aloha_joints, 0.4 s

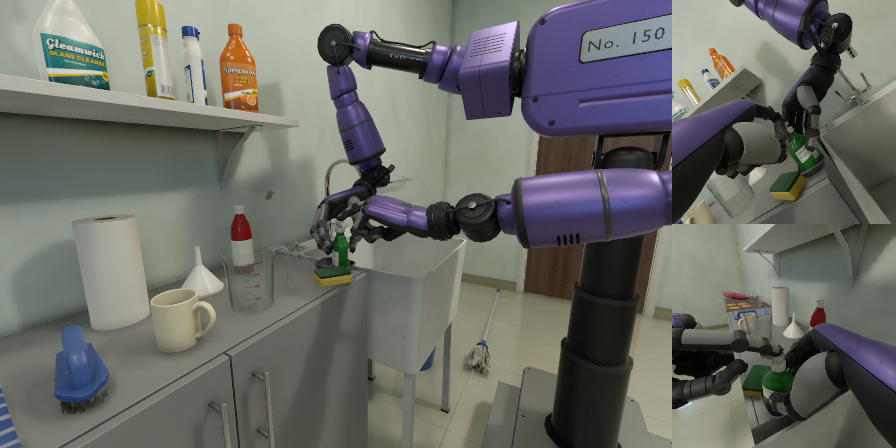R joints -49 122 -46 130 -56 -76 -148, 400 -688 943, 50 35 -79, 72 -68 16, 43, tips 26 46 217, 36 117 219, 8 114 219, -22 110 213, -48 113 191. L joints 57 -18 -100 66 20 1 40, 432 -594 956, -1 -68 -73, 0 73 -68, 0, tips 57 -136 166, 51 -195 211, 9 -70 112, -17 -66 103, -38 -65 95. Torso joints 606. Camera 1169 -153 1193, -80 -57 -19, -58 82 -2
[1.001, -0.312, -1.742, 1.145, 0.343, 0.025, 0.704, 0.00, 0.057, -0.136, 0.166, 0.051, -0.195, 0.211, 0.009, -0.070, 0.112, -0.017, -0.066, 0.103, -0.038, -0.065, 0.095, -0.847, 2.126, -0.799, 2.265, -0.980, -1.326, -2.578, 0.26, 0.026, 0.046, 0.217, 0.036, 0.117, 0.219, 0.008, 0.114, 0.219, -0.022, 0.110, 0.213, -0.048, 0.113, 0.191, 0.606]

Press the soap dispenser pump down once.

[1.099, -0.309, -1.759, 1.226, 0.395, -0.073, 0.746, 0.00, 0.057, -0.136, 0.166, 0.045, -0.151, 0.221, 0.009, -0.070, 0.112, -0.017, -0.066, 0.103, -0.038, -0.065, 0.095, -0.845, 2.129, -0.803, 2.264, -0.984, -1.327, -2.573, 0.17, 0.026, 0.060, 0.214, 0.036, 0.109, 0.218, 0.008, 0.106, 0.216, -0.022, 0.110, 0.213, -0.048, 0.114, 0.191, 0.606]
